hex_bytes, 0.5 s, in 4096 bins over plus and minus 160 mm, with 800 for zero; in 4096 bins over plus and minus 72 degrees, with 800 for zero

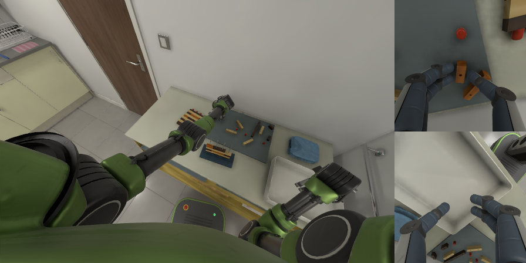R 497 645 126, 0 100 0, -93 0 -36, 35, tips 0 -27 146, 12 25 147, -12 25 147. L 156 767 632, 14 98 10, -58 0 82, 22, tips 0 20 146, 12 -19 147, -12 -19 147. Base. Camera 800, 0 84 54, 100 0 0

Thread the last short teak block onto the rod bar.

800800800800800800B898008008008008008008008008007FD80681A800800800E1D8007C480080084780080084E801800800800
